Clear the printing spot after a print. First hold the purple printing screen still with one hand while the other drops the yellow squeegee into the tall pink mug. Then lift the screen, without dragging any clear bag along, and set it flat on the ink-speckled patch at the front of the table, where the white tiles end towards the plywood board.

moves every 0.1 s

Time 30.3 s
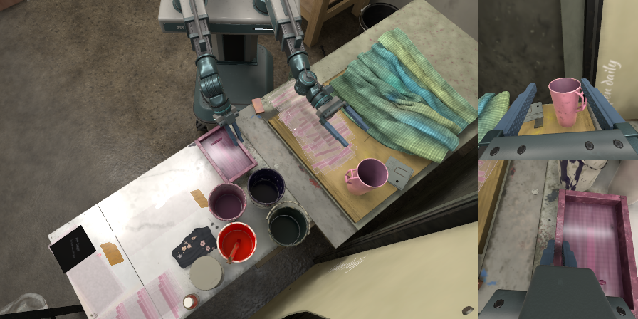C569 R499775371535580451419500441013e471723426 L593728356561505421421500439080e551723429

R499521501e501521499 L499521501e500521500
R500522501e501522499 L499521501e500522500
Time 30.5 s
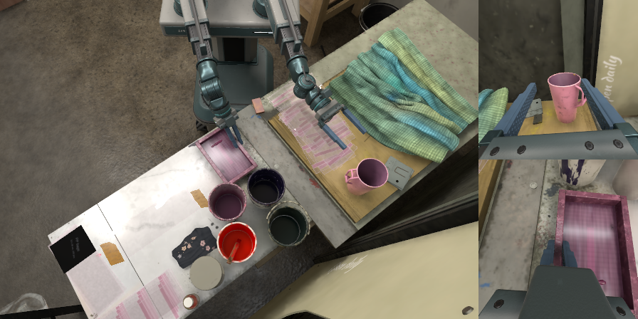C569 R499780371535580451419500441013e471728426 L593733356561505421421500439080e551728429

R500517500e500519500 L500517501e500519500
R500509500e500511500 L500509501e500511500
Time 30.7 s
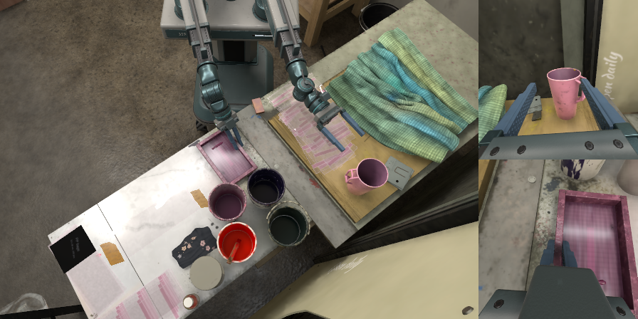C569 R499783371536580451419500441013e471733426 L593737356561505421421500439080e551733429

hold
hold
R500499501500500500500
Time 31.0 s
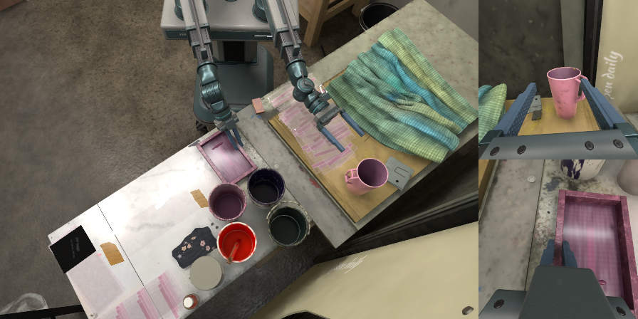C569 R499783371536579451419500441013e471733426 L593737356561505421421500439080e551733429

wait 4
R499499500500500500523
hold
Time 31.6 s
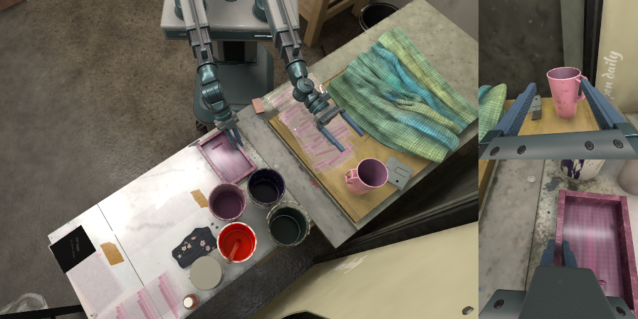C569 R499783371536579451419500441013e471733426 L593737356561505421421500439080e551733429

R500499501
R500499501
